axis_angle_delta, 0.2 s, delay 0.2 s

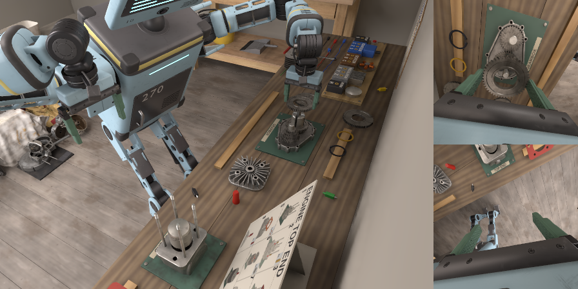R 319 -343 345, 0 0 -100, 0 -100 0, 110. L 498 294 152, -1 1 -100, -98 -22 0, 91. Base. Camera 943 -574 800, -53 52 -67, 73 68 -5

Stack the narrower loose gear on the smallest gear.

right position: 0.0 0.0 0.0
left position: -0.1 0.0 -3.7; rotation: 0.11 0.47 -0.87 0.1; gripper: 8.1
